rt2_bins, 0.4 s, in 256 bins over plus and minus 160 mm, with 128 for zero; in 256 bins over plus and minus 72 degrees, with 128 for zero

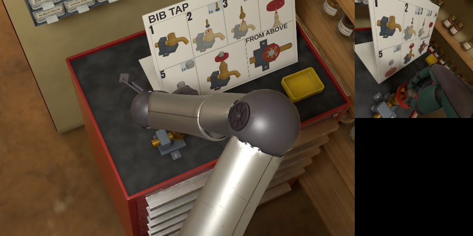R 539 -123 154, 0 0 -100, 57 -82 0, 13, tips 15 31 124, 24 59 125, 6 59 125, -10 43 56, -22 41 51. Base. Camera 1 29 1300, 42 -11 -90, -19 -98 4

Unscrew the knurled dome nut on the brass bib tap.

0 128 128 128 127 129 213 254 128 128 128 128 128 128 128 128 128 128 128 128 128 128 128 128 128 128
